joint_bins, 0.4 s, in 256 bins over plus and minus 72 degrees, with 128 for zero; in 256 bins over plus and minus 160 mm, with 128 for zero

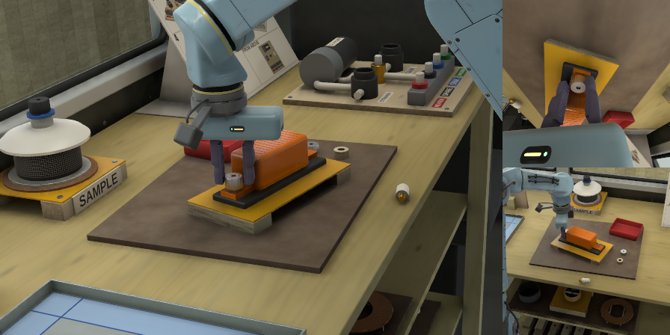R joints -22 29 -38 97 0 71 32, 562 -41 930, 1 0 -100, 96 28 1, 27. Torso joints 395. Camera 97 807 1331, 42 -83 -38, -90 -43 -6

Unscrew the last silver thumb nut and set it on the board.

116 137 104 126 140 137 188 94 127
